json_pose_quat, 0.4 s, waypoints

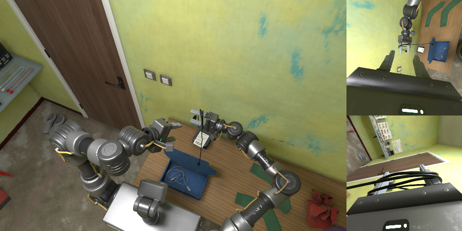R 549 23 727, 0 100 -1, 0 1 100, 79. L 323 9 967, 67 -34 -66, -65 17 -74, 50. Base. Camera -61 -196 1793, 46 25 -85, 41 -91 -5
{"right": {"position": [0.549, 0.023, 0.727], "rotation": [0.001, 0.003, 0.709, 0.705], "gripper": 0.079}, "left": {"position": [0.323, 0.009, 0.967], "rotation": [0.187, -0.533, 0.740, -0.364], "gripper": 0.050}, "base": [0.000, 0.000, 0.000]}

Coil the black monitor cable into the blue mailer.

{"right": {"gripper": 0.080}, "left": {"position": [0.324, 0.009, 0.966]}}
